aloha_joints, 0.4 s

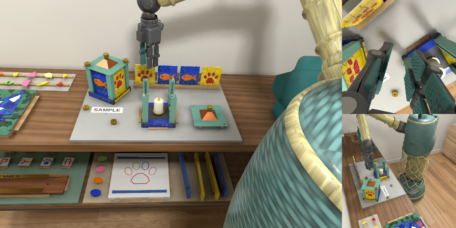R joints 130 33 43 96 123 68 -45, 784 -202 1052, -1 0 -100, -100 4 1, 30. Torso joints 636. Camera 102 356 1512, 53 -56 -64, -68 -73 7
[2.260, 0.577, 0.749, 1.675, 2.150, 1.186, -0.790, 0.27, 0.636]

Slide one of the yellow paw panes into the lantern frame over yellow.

[2.178, 0.489, 0.672, 1.426, 2.236, 1.164, -0.371, 0.27, 0.637]
